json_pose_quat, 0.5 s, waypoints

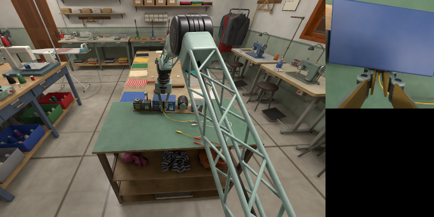R 978 149 63, 0 0 -100, -13 -99 0, 14. Base. Camera 67 205 733, 80 -4 -59, -5 -100 0
{"arm": {"position": [0.978, 0.149, 0.063], "rotation": [0.001, 0.998, -0.066, 0.000], "gripper": 0.014}, "base": [0.000, 0.000, 0.000]}

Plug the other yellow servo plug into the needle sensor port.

{"arm": {"position": [0.977, 0.149, 0.063], "rotation": [0.001, 0.998, -0.066, -0.001], "gripper": 0.024}}
